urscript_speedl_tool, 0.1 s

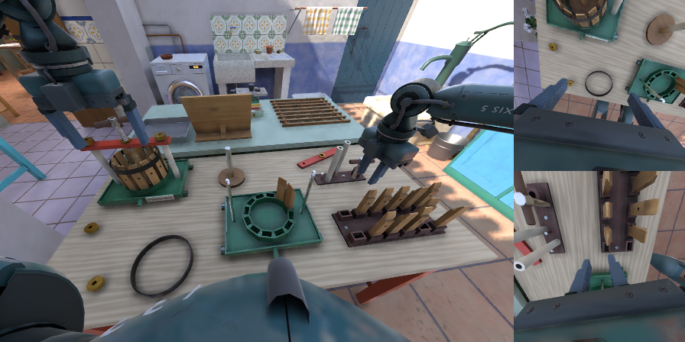R 306 330 339, 0 100 0, 30 0 -95, 31. L -293 190 295, -1 100 -2, 99 1 14, 110. Base. Head 7 43. Camera 509, 0 68 73, 100 0 0

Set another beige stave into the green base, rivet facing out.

speedl(in_tool([0.061, 0.059, 0.025, -0.01, 0.07, 0.42]), a=5) # right
rq_move(183) # right
speedl(in_tool([0.000, 0.000, 0.000, 0.00, 0.00, 0.00]), a=5) # left
rq_move(0) # left
set_base([0.000, 0.000, 0.00])
set_head([0.00, 0.00])
